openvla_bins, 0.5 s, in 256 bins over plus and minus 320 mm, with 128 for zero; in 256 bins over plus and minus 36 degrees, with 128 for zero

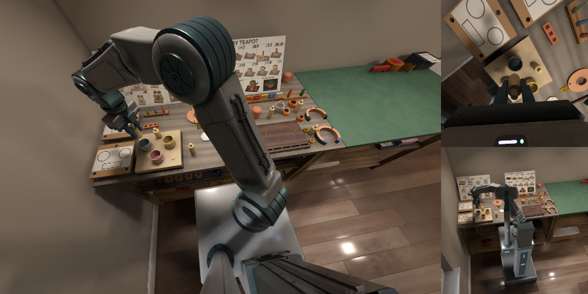R -336 -62 586, 0 51 86, 33 -81 49, 25. Base. Camera 1493, 0 -52 -86

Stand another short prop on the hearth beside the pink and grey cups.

122 166 141 128 128 128 38 128 128 128
